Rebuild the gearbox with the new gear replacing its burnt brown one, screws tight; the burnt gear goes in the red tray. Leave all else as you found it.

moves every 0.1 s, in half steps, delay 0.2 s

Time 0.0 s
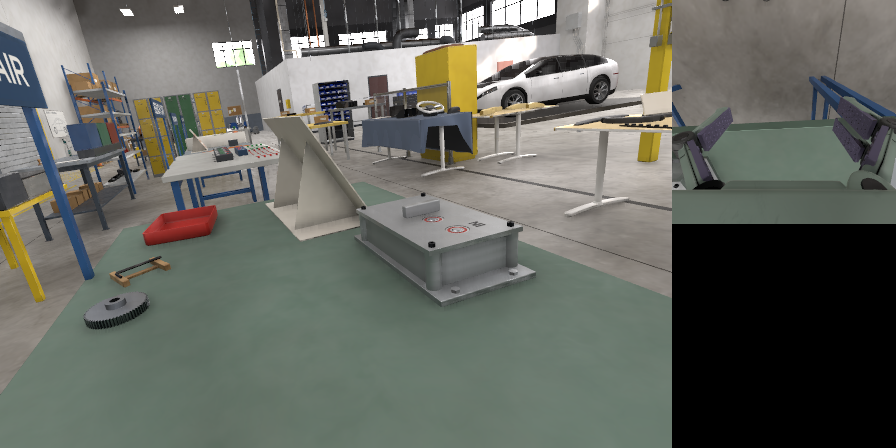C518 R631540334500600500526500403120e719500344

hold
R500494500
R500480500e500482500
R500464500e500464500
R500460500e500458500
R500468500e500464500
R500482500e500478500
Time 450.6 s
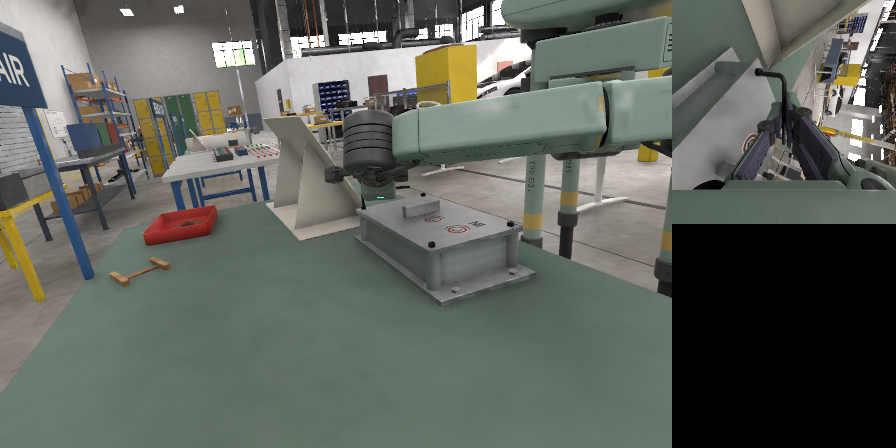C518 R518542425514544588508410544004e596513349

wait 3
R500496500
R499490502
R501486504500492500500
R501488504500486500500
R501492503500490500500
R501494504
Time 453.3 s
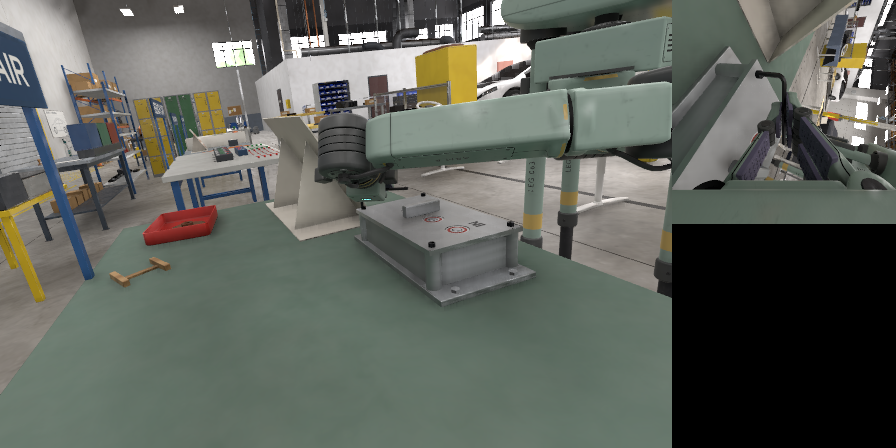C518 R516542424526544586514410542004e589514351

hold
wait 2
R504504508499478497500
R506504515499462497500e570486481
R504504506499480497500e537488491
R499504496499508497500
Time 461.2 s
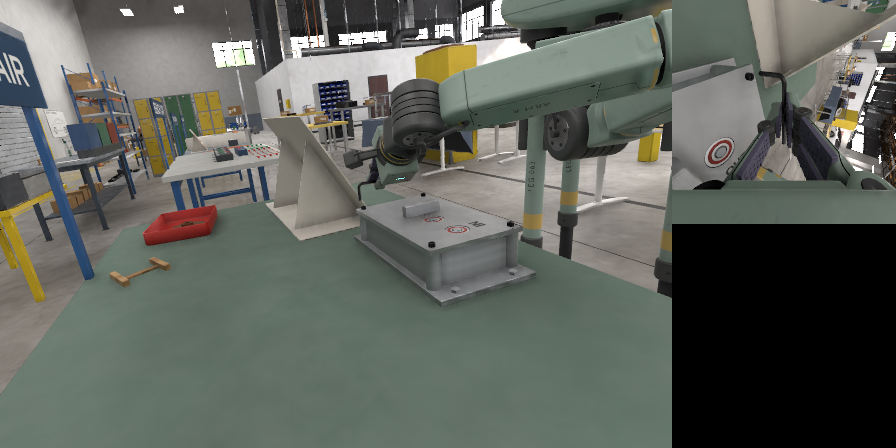C518 R517539430481550584489414549004e611497350

R502502505e515500499
hold
hold
hold
hold
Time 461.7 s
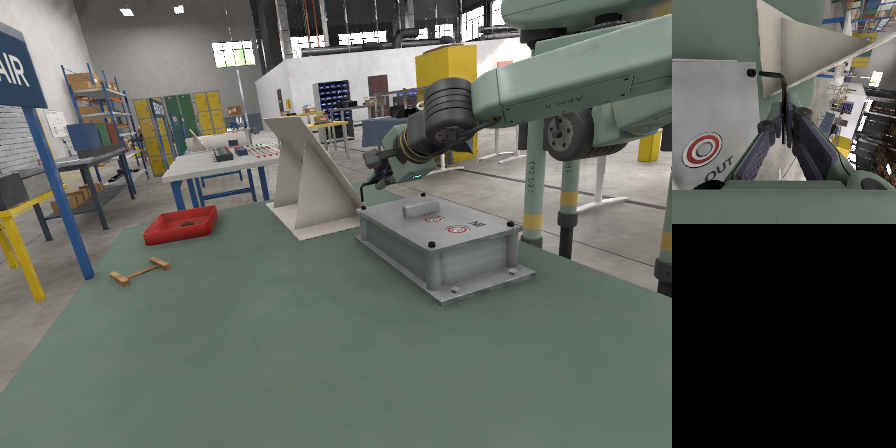C518 R518539432467550580482414547004e621496350

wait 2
R500506500
R500510500
R500510500
R501508498500504500500
R503506497500508500500
R501506496500512500500
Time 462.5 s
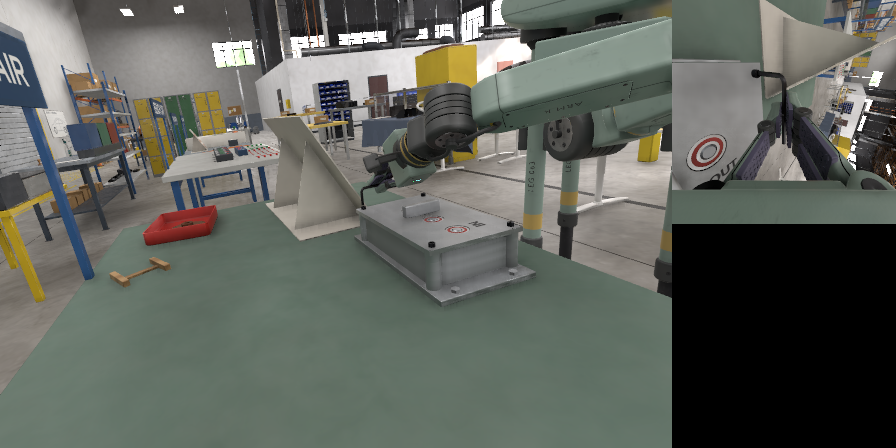C518 R518541432467550580482414547004e621497350

R501506496500512500500
R501504496500510500500
R501502498500506500500
hold
hold
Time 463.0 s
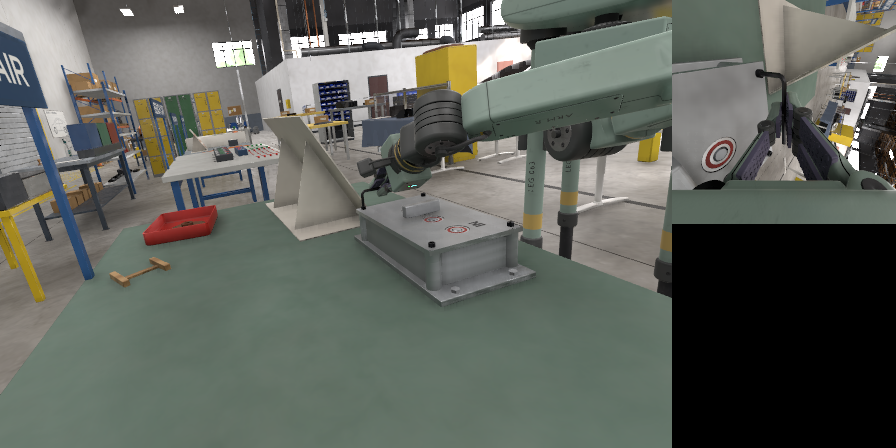C518 R518542431475550583486413548004e618501349

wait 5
R498498499
hold
R500500500
hold
hold
R499500497500502500500
R499498496500504500500
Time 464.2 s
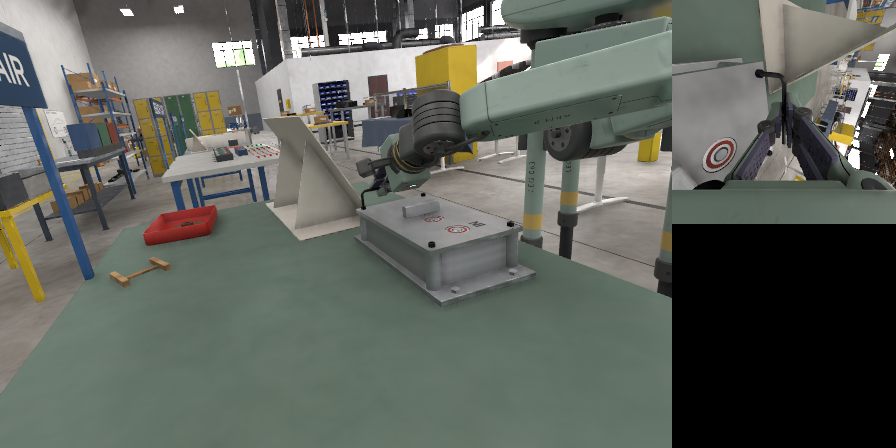C518 R518542431476550583487413548004e617501349

R498500493500510500500
R499500489500518500500
R498500487499524502500
R499500485497532501500
R498500482497534501500
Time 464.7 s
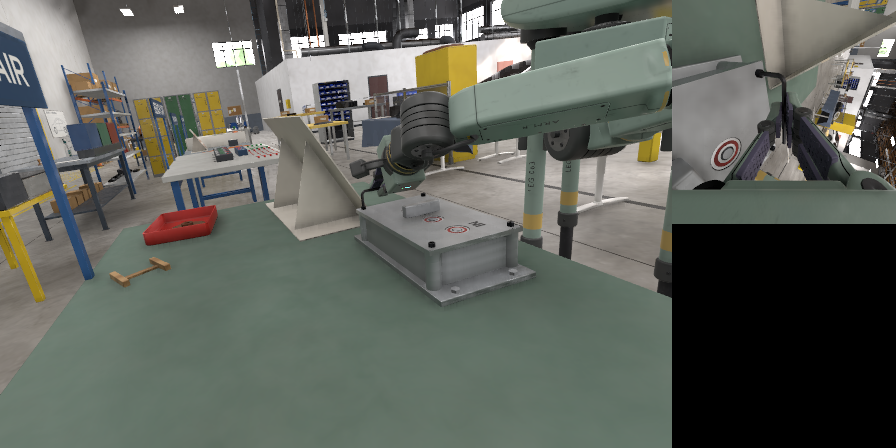C518 R518542430485550585491413549004e614503348

R496500482499534502500
R494500481499536502500
R493500483499534504500
R494500487499522504500
R496500492499506504500
